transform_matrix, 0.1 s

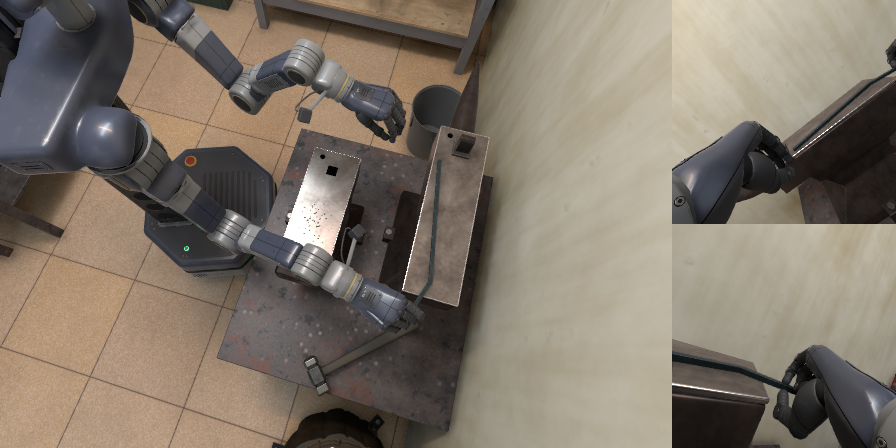R 618 -529 825, 69 -27 -67, 47 -53 70, 1, tips 17 35 106, 18 57 108, 7 44 69, -10 41 61, -22 40 55. L 600 -150 894, 44 -22 -87, -78 39 -50, 3, tips 15 -38 125, 21 -56 126, 4 -55 125, -12 -56 122, -27 -58 109. Camera 447 -604 1646, 3 32 -95, 100 -8 0
right matrix: 0.546 0.472 0.692 0.618 0.802 -0.533 -0.270 -0.529 0.241 0.702 -0.670 0.825; gripper: 0.001; thumb: 0.017 0.035 0.106; index: 0.018 0.057 0.108; middle: 0.007 0.044 0.069; ring: -0.010 0.041 0.061; little: -0.022 0.040 0.055
left matrix: -0.446 -0.777 0.444 0.600 -0.895 0.386 -0.223 -0.150 0.002 -0.497 -0.868 0.894; gripper: 0.003; thumb: 0.015 -0.038 0.125; index: 0.021 -0.056 0.126; middle: 0.004 -0.055 0.125; ring: -0.012 -0.056 0.122; little: -0.027 -0.058 0.109

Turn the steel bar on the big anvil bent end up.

right matrix: 0.555 0.496 0.668 0.618 0.799 -0.541 -0.261 -0.529 0.232 0.679 -0.697 0.827; gripper: 0.000; thumb: 0.017 0.036 0.106; index: 0.018 0.055 0.107; middle: 0.006 0.044 0.068; ring: -0.011 0.042 0.060
left thumb: 0.015 -0.037 0.125; middle: 0.004 -0.056 0.125; little: -0.027 -0.059 0.109
